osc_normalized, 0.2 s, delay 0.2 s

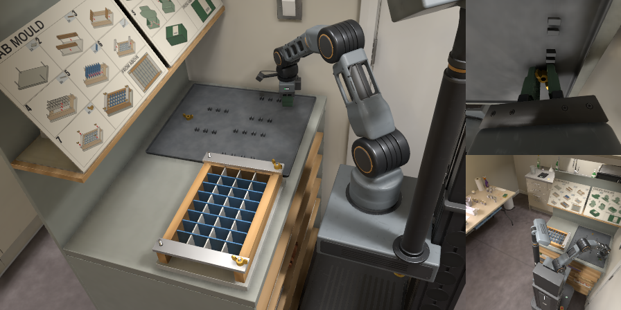R 420 -336 18, 0 0 -100, 25 -97 0, 17. Base. Camera 18 934 968, 34 -66 -67, -92 -37 -10

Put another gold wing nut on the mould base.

[0.003, 0.018, 0.045, 0.000, 0.000, 0.000, 1.00, 0.000, 0.000, 0.000]
